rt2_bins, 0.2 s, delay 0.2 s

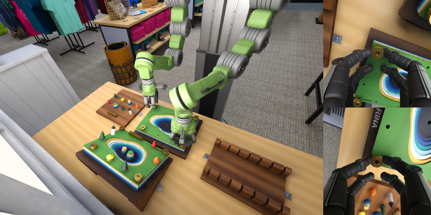R 444 -168 65, 0 0 -100, 92 39 0, 15, tips 18 -15 146, 18 16 146, -18 14 146, -18 -14 146. L 568 83 64, 0 0 -100, 38 -93 0, 16, tips 19 16 146, 18 -16 146, -18 -15 146, -18 15 146. Base. Camera 873 235 622, -55 -44 -71, -54 83 -10

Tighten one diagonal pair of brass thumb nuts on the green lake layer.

0 124 129 128 128 128 67 251 128 127 129 128 128 128 128 129 128 128 128 128 129 133 128 128 128 64 228 128 128 128 128 127 129 128 128 128 128 128 128 128 128 128
